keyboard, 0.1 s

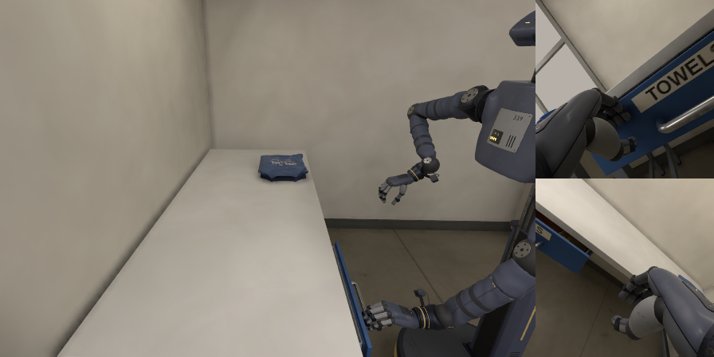R 532 582 1174, -24 97 2, -97 -24 3, 28, tips 15 25 124, 21 69 125, 4 68 125, -12 69 122, -28 71 109. L 315 766 690, -74 67 3, 67 75 -3, 29, tips 15 -25 124, 21 -69 125, 4 -69 125, -12 -69 122, -27 -71 110. Base. Camera 1487, 0 38 93, 100 0 0

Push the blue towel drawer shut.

L> a5
